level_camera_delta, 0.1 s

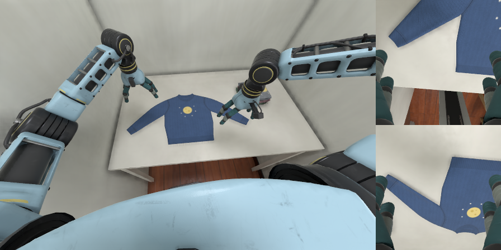R 199 426 291, 0 100 0, -98 0 -19, 112, tips 19 -66 131, 19 66 131, -19 66 131, -19 -66 131. L -213 428 407, 0 100 0, 98 0 19, 112, tips 19 66 131, 19 -66 131, -19 -66 131, -19 66 131. Base. Camera 1479, 0 87 50, 100 0 0

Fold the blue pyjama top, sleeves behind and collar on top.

R500501502500500500500 L500501501500500500500 B526490489
